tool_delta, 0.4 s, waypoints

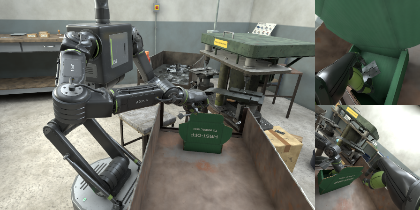R 173 366 763, 37 88 28, 71 -47 53, 0, tips 14 36 125, 16 58 126, 6 43 74, -10 40 66, -21 39 59. L 252 642 920, 2 100 0, -71 2 71, 29, tips 15 -17 108, 16 -77 109, 6 -45 64, -10 -42 57, -22 -41 52. Base. Camera 1253, 1 41 91, 100 -2 0

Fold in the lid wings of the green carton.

R500501500501500500501t500500500i500500499m500500500r500500500l500500501 L500502505500501500509t500505503i499494503m500500500r500500500l500500500 B500500500
